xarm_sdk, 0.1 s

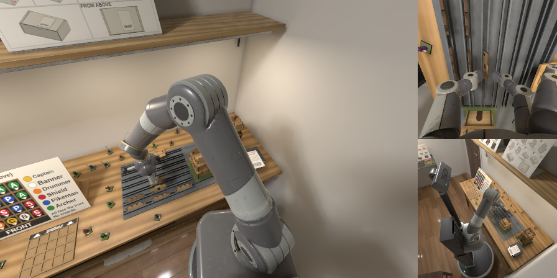R 399 409 908, 0 0 -100, 95 31 0, 15, tips 0 -20 175, 30 122 160, 0 18 178, -30 124 157. Base. Camera 17 151 1646, 64 -5 -77, -8 -100 0
arm.set_servo_cartesian([399.1, 409.4, 908.2, 180.0, 0.2, 108.0])
arm.set_gripper_position(81)
arm.move_thumb(0.0, -20.0, 175.2)
arm.move_index(30.3, 121.5, 159.8)
arm.move_middle(0.0, 17.9, 177.8)
arm.move_ring(-30.3, 124.2, 157.2)
base.move(0.0, 0.0, 0.0)

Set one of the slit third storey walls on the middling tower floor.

arm.set_servo_cartesian([398.3, 410.7, 903.0, 179.7, -0.1, 108.0])
arm.set_gripper_position(83)
arm.move_thumb(0.0, -19.5, 175.2)
arm.move_index(30.3, 125.3, 156.1)
arm.move_middle(0.0, 18.0, 177.7)
arm.move_ring(-30.3, 124.6, 157.8)
base.move(0.1, 0.0, 0.0)
